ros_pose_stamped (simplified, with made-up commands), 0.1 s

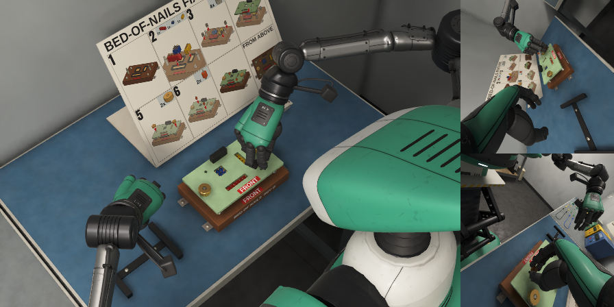R 404 -116 89, 0 1 -100, -18 98 1, 5, tips 15 35 124, 24 55 126, 6 56 125, -10 43 56, -22 42 51. L 464 164 142, 44 2 -90, -17 98 -7, 46, tips 15 -17 124, 24 -78 126, 6 -78 126, -10 -40 66, -22 -39 60. Camera -102 498 1156, 42 -43 -80, -73 -68 -1
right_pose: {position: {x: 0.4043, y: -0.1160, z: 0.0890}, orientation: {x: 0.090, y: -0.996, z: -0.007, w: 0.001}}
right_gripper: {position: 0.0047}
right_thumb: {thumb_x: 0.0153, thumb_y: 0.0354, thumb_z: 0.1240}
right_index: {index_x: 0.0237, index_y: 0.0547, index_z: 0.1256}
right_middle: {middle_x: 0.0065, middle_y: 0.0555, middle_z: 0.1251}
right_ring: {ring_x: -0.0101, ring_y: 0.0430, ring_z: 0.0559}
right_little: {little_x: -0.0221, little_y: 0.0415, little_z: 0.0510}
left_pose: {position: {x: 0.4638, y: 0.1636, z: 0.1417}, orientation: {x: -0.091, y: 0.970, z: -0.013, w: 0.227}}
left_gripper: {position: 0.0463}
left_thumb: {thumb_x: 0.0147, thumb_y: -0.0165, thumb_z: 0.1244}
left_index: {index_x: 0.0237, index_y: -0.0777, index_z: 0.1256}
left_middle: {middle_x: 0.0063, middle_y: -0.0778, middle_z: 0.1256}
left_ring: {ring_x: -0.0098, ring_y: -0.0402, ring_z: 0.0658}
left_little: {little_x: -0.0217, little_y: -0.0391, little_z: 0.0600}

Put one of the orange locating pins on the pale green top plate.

right_pose: {position: {x: 0.4045, y: -0.1160, z: 0.0842}, orientation: {x: 0.090, y: -0.996, z: -0.008, w: 0.000}}
right_gripper: {position: 0.0000}
right_thumb: {thumb_x: 0.0166, thumb_y: 0.0437, thumb_z: 0.1218}
right_index: {index_x: 0.0223, index_y: 0.0492, index_z: 0.1235}
right_middle: {middle_x: 0.0062, middle_y: 0.0516, middle_z: 0.1233}
right_ring: {ring_x: -0.0103, ring_y: 0.0425, ring_z: 0.0562}
right_little: {little_x: -0.0216, little_y: 0.0415, little_z: 0.0514}
left_pose: {position: {x: 0.4635, y: 0.1637, z: 0.1417}, orientation: {x: -0.091, y: 0.969, z: -0.013, w: 0.227}}
left_thumb: {thumb_x: 0.0145, thumb_y: -0.0160, thumb_z: 0.1248}
left_index: {index_x: 0.0240, index_y: -0.0775, index_z: 0.1256}
left_middle: {middle_x: 0.0062, middle_y: -0.0781, middle_z: 0.1256}
left_ring: {ring_x: -0.0098, ring_y: -0.0401, ring_z: 0.0653}
left_little: {little_x: -0.0216, little_y: -0.0391, little_z: 0.0600}
